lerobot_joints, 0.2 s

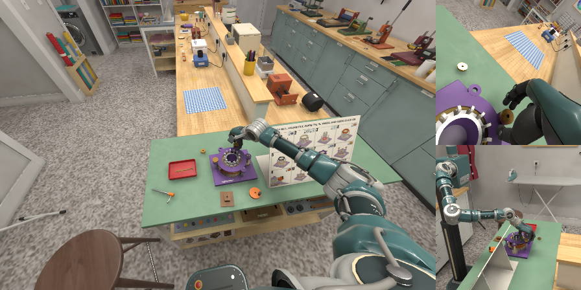R joints 44 44 -56 83 46 -48 22, 632 -198 102, 2 2 -100, 97 25 2, 35, tips 15 22 124, 24 72 125, 6 72 125, -10 40 63, -22 39 56. Torso joints 872. Base. Head -10 50. Camera 130 -19 729, 63 -11 -77, -18 -98 0
{"j1.pos": 44.3, "j2.pos": 43.5, "j3.pos": -56.4, "j4.pos": 82.8, "j5.pos": 46.1, "j6.pos": -48.4, "j7.pos": 22.0, "grip.pos": 37, "thumb_x.pos": 14.9, "thumb_y.pos": 21.8, "thumb_z.pos": 123.9, "index_x.pos": 23.8, "index_y.pos": 72.4, "index_z.pos": 124.9, "middle_x.pos": 6.1, "middle_y.pos": 71.9, "middle_z.pos": 124.7, "ring_x.pos": -9.5, "ring_y.pos": 40.3, "ring_z.pos": 63.2, "little_x.pos": -21.7, "little_y.pos": 39.1, "little_z.pos": 55.9, "t1.pos": 872.4, "forward.pos": 0.0, "left.pos": 0.0, "turn_left.pos": 0.0, "pan.pos": -10.1, "tilt.pos": 50.0}

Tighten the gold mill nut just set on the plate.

{"j1.pos": 47.0, "j2.pos": 39.0, "j3.pos": -57.2, "j4.pos": 77.9, "j5.pos": 45.6, "j6.pos": -50.1, "j7.pos": 21.0, "grip.pos": 37, "thumb_x.pos": 15.1, "thumb_y.pos": 21.8, "thumb_z.pos": 123.9, "index_x.pos": 23.8, "index_y.pos": 72.8, "index_z.pos": 124.8, "middle_x.pos": 6.2, "middle_y.pos": 72.6, "middle_z.pos": 124.8, "ring_x.pos": -9.5, "ring_y.pos": 40.1, "ring_z.pos": 65.2, "little_x.pos": -21.4, "little_y.pos": 39.1, "little_z.pos": 56.8, "t1.pos": 872.4, "forward.pos": 0.0, "left.pos": 0.1, "turn_left.pos": 0.0, "pan.pos": -10.0, "tilt.pos": 50.0}
